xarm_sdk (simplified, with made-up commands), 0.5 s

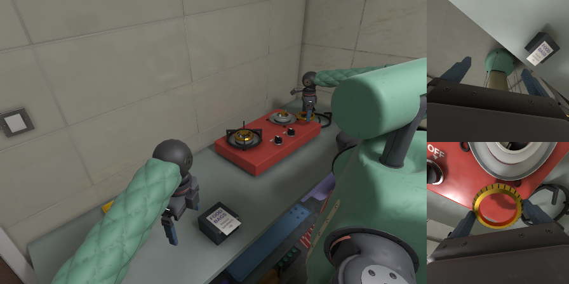R 296 -898 146, 0 -1 -100, 31 -95 1, 104. L 486 145 319, 0 0 -100, 0 -100 0, 110. Base. Camera 193 521 863, 38 -75 -54, -91 -40 -7
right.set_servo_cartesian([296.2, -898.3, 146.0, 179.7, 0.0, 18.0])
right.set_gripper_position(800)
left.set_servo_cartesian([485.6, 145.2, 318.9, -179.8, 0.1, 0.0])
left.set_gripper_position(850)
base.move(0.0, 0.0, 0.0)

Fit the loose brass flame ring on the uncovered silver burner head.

right.set_servo_cartesian([390.9, -909.4, 176.1, 179.7, 0.1, 18.1])
right.set_gripper_position(723)
left.set_servo_cartesian([486.9, 144.8, 318.6, -179.8, 0.1, 0.0])
base.move(-0.1, 0.1, 0.0)
